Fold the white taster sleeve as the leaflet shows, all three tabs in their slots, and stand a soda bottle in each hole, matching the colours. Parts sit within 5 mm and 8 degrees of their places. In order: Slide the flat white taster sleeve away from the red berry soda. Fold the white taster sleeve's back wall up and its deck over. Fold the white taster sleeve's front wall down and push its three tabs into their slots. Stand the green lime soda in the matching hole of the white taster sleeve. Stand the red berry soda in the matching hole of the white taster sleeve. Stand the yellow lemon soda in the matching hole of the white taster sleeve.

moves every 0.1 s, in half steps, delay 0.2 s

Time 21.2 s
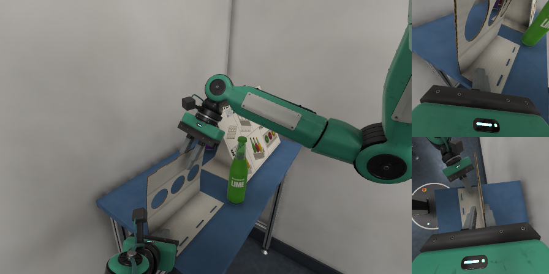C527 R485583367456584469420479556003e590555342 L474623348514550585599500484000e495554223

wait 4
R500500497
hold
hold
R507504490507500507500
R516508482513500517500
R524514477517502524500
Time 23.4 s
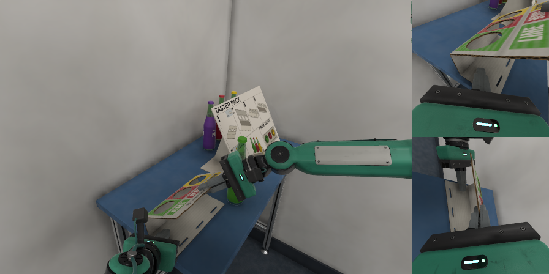C527 R497597357410544502459414530003e631543333 L474623347514551585599500484000e495554223

R504510501 L481472452498500499500
R504504498501500498500 L476464438492502497500
L473458439485506494500
L472452460477508491500
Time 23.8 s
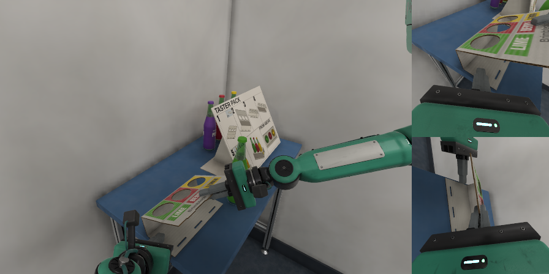C527 R498599357408539503464411526003e633540346 L470618339515553583599499483000e492552213

R500502500 L475446487472508487500
L481444509468510487500e451490527
L488446521466510486500
L498452533466510486500
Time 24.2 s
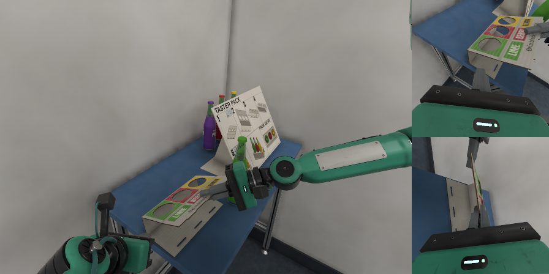C527 R498599356408539504463411526003e633541346 L465609334523565572597489479000e484549209

L510462541465510487500
L521478550465510487500
L528494550468510487500
L531506542472508487500
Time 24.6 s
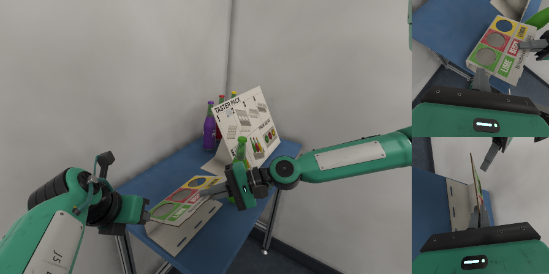C527 R498599356408539504463411526003e633540346 L466600341534578552594474477000e474547222

L528514533477506491500
L516510516486504495500
hold
L500498497
